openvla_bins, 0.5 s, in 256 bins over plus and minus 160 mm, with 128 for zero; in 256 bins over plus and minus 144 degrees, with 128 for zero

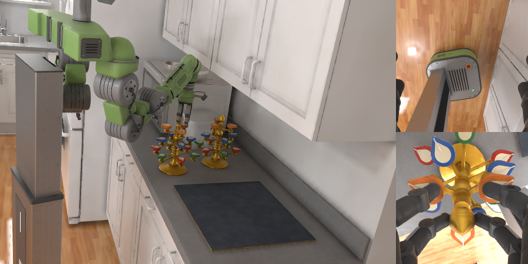R -66 -51 1982, -14 93 35, -9 34 -94, 42, tips 18 -29 147, 18 29 147, -18 19 146, -18 -20 146. L -662 -76 2177, -13 93 34, 91 -2 41, 126, tips 18 74 147, 18 -74 147, -18 -74 147, -18 74 147. Base. Camera 893, 13 -93 -35

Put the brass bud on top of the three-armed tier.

128 130 129 128 128 128 84 128 128 128 128 128 128 128 128 128 128 128 128 128 128 128 128 128 128 255 128 128 128 128 128 128 128 128 128 128 128 128 128 128 128
